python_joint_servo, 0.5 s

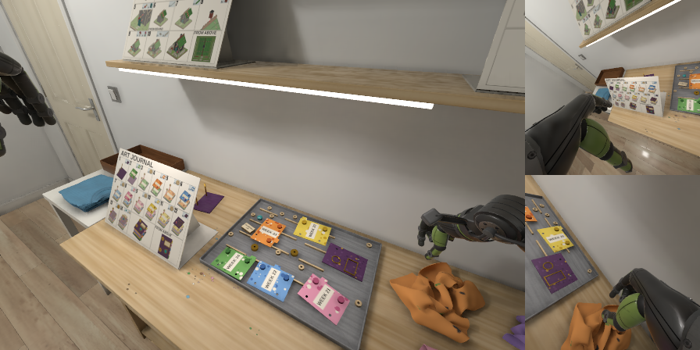R joints 110 103 -113 112 -118 58 -140, 387 -528 177, 0 1 -100, 92 -39 0, 14, tips 15 26 125, 15 67 125, 6 44 75, -10 40 66, -21 39 59. L joints 126 43 -82 87 89 -98 44, 497 220 524, 0 0 -100, -100 0 0, 96, tips 15 12 123, 21 -106 124, 4 -106 125, -13 -107 122, -28 -104 102. Torso joints 450. Base. Head -15 32. Camera 108 -26 642, 82 -22 -52, -26 -97 0
right.servo_j([1.914, 1.798, -1.967, 1.961, -2.062, 1.017, -2.436])
right.gripper.move(0.014)
right.move_thumb(0.015, 0.026, 0.125)
right.move_index(0.015, 0.067, 0.125)
right.move_middle(0.006, 0.044, 0.075)
right.move_ring(-0.010, 0.040, 0.066)
right.move_little(-0.021, 0.039, 0.059)
left.servo_j([2.202, 0.759, -1.429, 1.521, 1.555, -1.703, 0.761])
left.gripper.move(0.096)
left.move_thumb(0.015, 0.012, 0.123)
left.move_index(0.021, -0.106, 0.124)
left.move_middle(0.004, -0.106, 0.125)
left.move_ring(-0.013, -0.107, 0.122)
left.move_little(-0.028, -0.104, 0.102)
torso.move(0.450)
base.move(0.000, 0.000, 0.000)
head.move(-0.263, 0.551)

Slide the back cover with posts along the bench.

right.servo_j([1.916, 1.790, -1.965, 1.967, -2.067, 1.026, -2.425])
right.move_index(0.015, 0.067, 0.126)
right.move_middle(0.006, 0.043, 0.075)
left.servo_j([2.198, 0.765, -1.429, 1.515, 1.554, -1.698, 0.751])
base.move(0.051, 0.038, 0.059)
